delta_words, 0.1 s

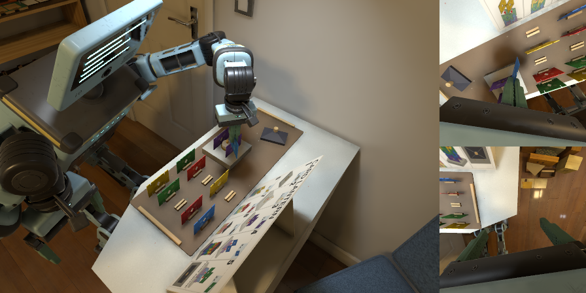R -273 525 264, 0 100 0, -43 0 -90, 110. L 59 603 621, 0 100 0, -97 0 -25, 1. Base. Camera 757, 2 72 69, 100 -3 0

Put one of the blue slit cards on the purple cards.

R right 0 L right 2 up 2 away 26 ccw 9 close 1
